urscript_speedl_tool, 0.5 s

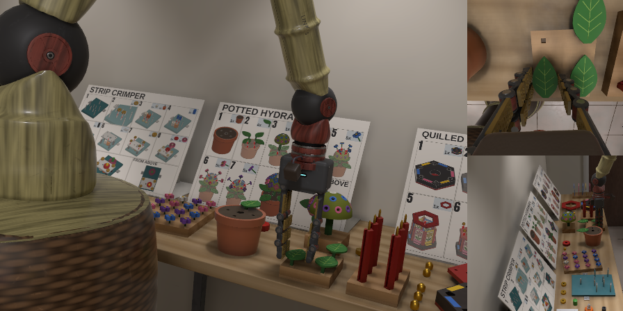R 152 363 974, -1 100 0, 92 0 -40, 39. Base. Camera 412, 2 19 98, 100 -8 0

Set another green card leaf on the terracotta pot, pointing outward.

speedl(in_tool([0.002, 0.000, -0.026, 0.00, -0.01, -0.02]), a=5)
rq_move(180)
set_base([0.000, 0.000, 0.000])
